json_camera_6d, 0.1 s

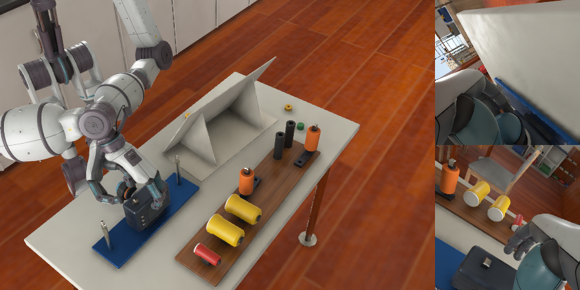R -208 131 1216, -5 69 72, 80 46 -38, 82, tips 21 6 153, 33 109 154, 9 109 154. L -280 132 1302, 83 51 -25, 56 -77 29, 51, tips 22 -22 153, 34 -92 155, 9 -93 154. Base. Camera 1080, 0 -71 -70
{"right": {"position": [-0.208, 0.131, 1.216], "rotation": [0.599, -0.559, 0.573, 0.799, 0.464, -0.383], "gripper": 0.082, "thumb": [0.021, 0.006, 0.153], "index": [0.033, 0.109, 0.154], "middle": [0.009, 0.109, 0.154]}, "left": {"position": [-0.280, 0.132, 1.302], "rotation": [0.041, 0.380, 0.924, 0.562, -0.773, 0.293], "gripper": 0.051, "thumb": [0.022, -0.022, 0.153], "index": [0.034, -0.092, 0.155], "middle": [0.009, -0.093, 0.154]}, "base": [0.000, 0.000, 0.000]}

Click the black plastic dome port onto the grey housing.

{"right": {"position": [-0.208, 0.142, 1.227], "rotation": [0.600, -0.559, 0.573, 0.799, 0.462, -0.385], "gripper": 0.082, "thumb": [0.021, 0.007, 0.153], "index": [0.033, 0.108, 0.155], "middle": [0.009, 0.108, 0.155]}, "left": {"position": [-0.280, 0.132, 1.301], "rotation": [0.041, 0.389, 0.921, 0.562, -0.771, 0.300], "gripper": 0.036, "thumb": [0.025, -0.061, 0.142], "index": [0.032, -0.072, 0.150], "middle": [0.008, -0.073, 0.148]}, "base": [0.000, 0.000, 0.000]}
